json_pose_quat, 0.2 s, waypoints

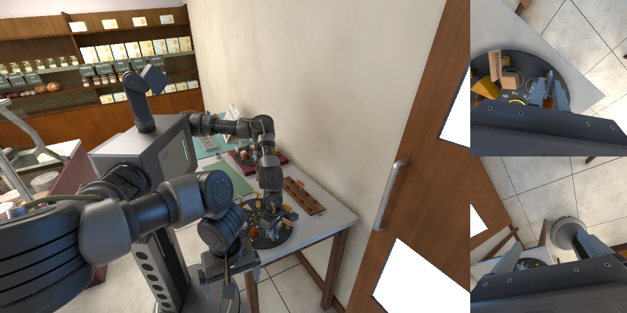R 410 -360 1141, 0 0 -100, -88 -47 0, 110. L 493 -17 927, 0 0 -100, -52 -86 0, 17. Base. Camera 519 -637 1667, -21 84 -50, 98 19 -9
{"right": {"position": [0.410, -0.360, 1.141], "rotation": [0.001, -0.858, 0.513, -0.001], "gripper": 0.110}, "left": {"position": [0.493, -0.017, 0.927], "rotation": [0.000, 0.963, -0.268, -0.001], "gripper": 0.017}, "base": [0.000, 0.000, 0.000]}

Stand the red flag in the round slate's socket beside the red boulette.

{"right": {"rotation": [0.002, -0.859, 0.512, 0.000]}, "left": {"position": [0.494, -0.012, 0.954]}}
